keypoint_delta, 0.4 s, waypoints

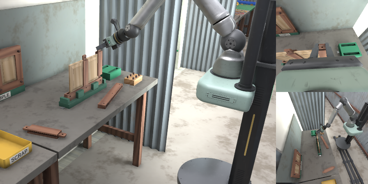R -178 451 1642, -76 53 38, 45 0 89, 24. Base. Camera 690, 2 39 92, 100 -6 0

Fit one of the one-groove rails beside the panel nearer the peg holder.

R499524499517508519495508477 B500500500
